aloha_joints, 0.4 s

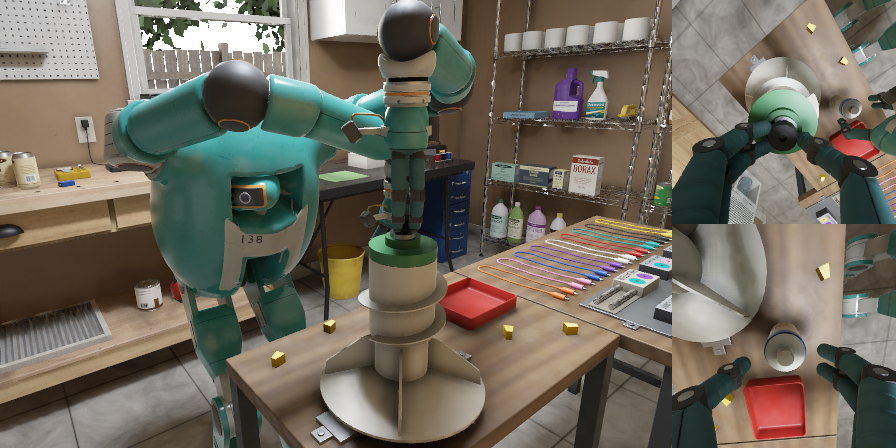R joints 133 19 -96 87 -72 70 91, 407 135 124, -1 0 -100, -100 0 1, 72, tips 0 -45 145, 12 44 146, -12 44 146. L joints 126 37 -70 71 -79 103 -154, 553 13 289, -1 1 -100, -79 61 1, 25, tips 0 22 145, 12 -21 146, -12 -20 146. Torso joints 388. Base. Camera 993 -393 459, -80 53 -29, 56 83 -3
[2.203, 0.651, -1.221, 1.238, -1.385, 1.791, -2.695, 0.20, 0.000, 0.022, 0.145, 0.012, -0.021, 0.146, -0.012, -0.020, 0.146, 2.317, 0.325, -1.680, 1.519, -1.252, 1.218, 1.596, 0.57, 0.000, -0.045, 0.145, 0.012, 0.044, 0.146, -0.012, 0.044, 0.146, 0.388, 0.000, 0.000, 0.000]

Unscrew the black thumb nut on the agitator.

[2.227, 0.652, -1.261, 1.234, -1.356, 1.767, -1.749, 0.06, 0.000, 0.002, 0.138, 0.012, -0.007, 0.142, -0.012, -0.006, 0.142, 2.317, 0.326, -1.680, 1.520, -1.252, 1.218, 1.596, 0.58, 0.000, -0.046, 0.145, 0.012, 0.045, 0.146, -0.012, 0.044, 0.146, 0.388, 0.000, 0.000, 0.000]
